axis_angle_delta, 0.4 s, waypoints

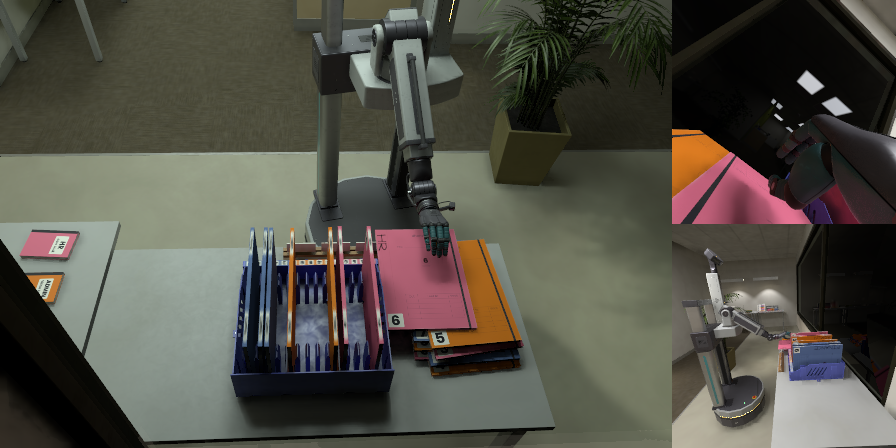R 675 -47 141, 82 -14 -55, 55 -9 83, 26, tips 15 27 122, 21 68 123, 4 68 122, -13 69 120, -28 71 108. Base. Camera 1506 -608 1359, -62 18 -76, 24 97 3

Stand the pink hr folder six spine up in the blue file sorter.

position: -0.1 -0.1 0.1; rotation: 0.73 -0.67 0.12 0.1; gripper: 2.5; thumb: 0.0 0.1 -0.1; index: 0.0 0.0 0.0; middle: 0.0 -0.1 0.0; ring: 0.0 0.0 0.0; little: 0.0 0.0 0.0
base: -10.4 -5.1 0.0
